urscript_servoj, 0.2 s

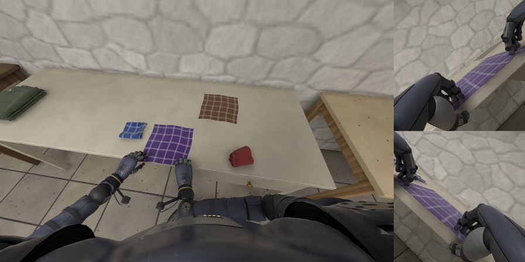R joints 12 13 -87 97 -64 -81 93, 366 57 801, 63 5 -77, 77 7 63, 23, tips 15 29 124, 21 67 126, 4 67 126, -12 65 122, -28 67 109. L joints -22 52 -24 103 27 16 9, 411 247 800, 54 -33 -77, -66 41 -63, 25, tips 16 -28 124, 21 -68 126, 4 -69 125, -12 -64 122, -27 -66 110. Torso joints 752. Base. Head -5 55. Camera 122 -6 1453, 57 -5 -82, -9 -100 0
servoj([0.2125, 0.2290, -1.5270, 1.6925, -1.1203, -1.4061, 1.6258]) # right
rq_move(193) # right
set_thumb([0.015, 0.029, 0.124]) # right
set_index([0.021, 0.067, 0.126]) # right
set_middle([0.004, 0.067, 0.126]) # right
set_ring([-0.012, 0.065, 0.122]) # right
set_little([-0.028, 0.067, 0.109]) # right
servoj([-0.3801, 0.9121, -0.4174, 1.7929, 0.4709, 0.2823, 0.1529]) # left
rq_move(188) # left
set_thumb([0.016, -0.028, 0.124]) # left
set_index([0.021, -0.068, 0.126]) # left
set_middle([0.004, -0.069, 0.125]) # left
set_ring([-0.012, -0.064, 0.122]) # left
set_little([-0.027, -0.066, 0.110]) # left
set_torso([0.752])
set_base([0.000, 0.000, 0.0000])
set_head([-0.0875, 0.9593])

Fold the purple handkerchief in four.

servoj([0.2087, 0.2222, -1.5431, 1.6595, -1.1759, -1.4135, 1.6654]) # right
rq_move(217) # right
set_thumb([0.015, 0.036, 0.122]) # right
set_index([0.021, 0.061, 0.124]) # right
set_middle([0.004, 0.064, 0.124]) # right
set_ring([-0.012, 0.060, 0.122]) # right
set_little([-0.028, 0.061, 0.109]) # right
servoj([-0.3831, 0.8971, -0.4254, 1.7628, 0.4611, 0.3587, 0.1523]) # left
rq_move(213) # left
set_thumb([0.015, -0.032, 0.124]) # left
set_index([0.021, -0.061, 0.126]) # left
set_middle([0.004, -0.064, 0.125]) # left
set_ring([-0.012, -0.062, 0.122]) # left
set_little([-0.027, -0.064, 0.110]) # left
set_base([0.000, 0.000, 0.0002])
